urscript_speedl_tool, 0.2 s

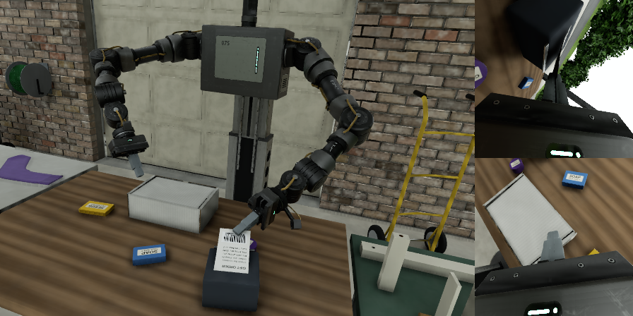R -288 392 860, 46 77 -45, -69 0 -72, 0. L 33 421 615, -70 32 -64, -2 -90 -43, 0. Base. Camera 531, 2 35 94, 100 -7 0

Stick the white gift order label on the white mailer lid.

speedl(in_tool([0.000, 0.000, 0.000, 0.00, 0.00, 0.00]), a=5) # right
rq_move(254) # right
speedl(in_tool([-0.126, 0.120, -0.086, 0.00, -0.03, 0.04]), a=5) # left
rq_move(255) # left
set_base([0.000, 0.000, 0.00])
